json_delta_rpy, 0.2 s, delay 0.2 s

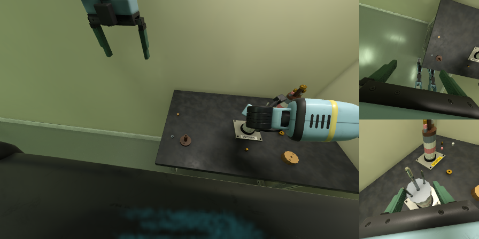R 528 -304 132, 63 -47 -62, -60 -80 0, 70. L 484 217 395, 0 0 -100, 0 -100 0, 110. Base. Camera 126 10 555, 61 8 -79, 13 -99 0

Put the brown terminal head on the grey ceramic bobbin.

{"right": {"position": {"x": -8.3, "y": 6.0, "z": 5.7}}}
